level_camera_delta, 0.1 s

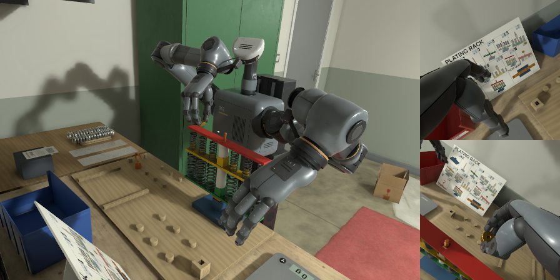R -11 253 787, 13 99 -11, -64 0 -77, 21, tips 17 27 123, 25 64 125, 6 65 125, -14 42 57. L 99 313 425, -16 97 20, 80 0 60, 96, tips 17 13 122, 29 -106 123, 6 -107 125, -18 -107 121. Camera 1486, 2 38 93, 100 -6 0

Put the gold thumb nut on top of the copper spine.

R548488489500496500485t502520494i499489496m500489496r500499501 L500500500
